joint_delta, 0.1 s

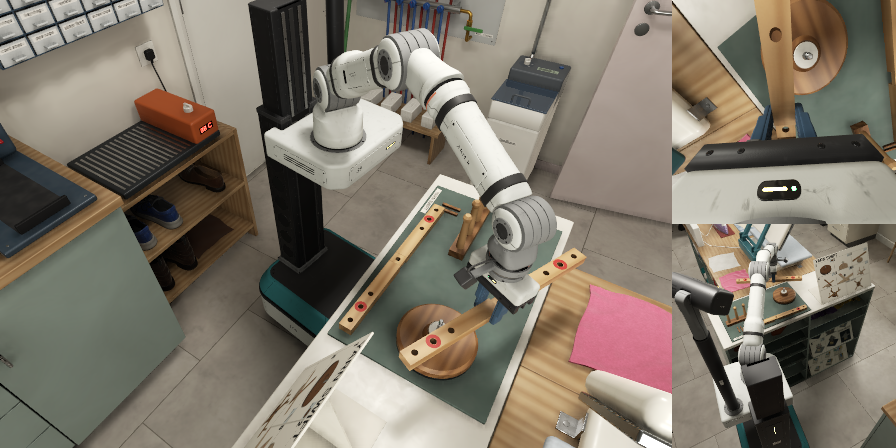R joints 26 52 58 0 70 82, 687 -309 134, 0 0 -100, -95 31 0, 29. Torso joints 548. Base. Camera 783 -826 820, -47 52 -71, 76 65 -2

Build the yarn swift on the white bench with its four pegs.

R530475538499486559471 B500500500
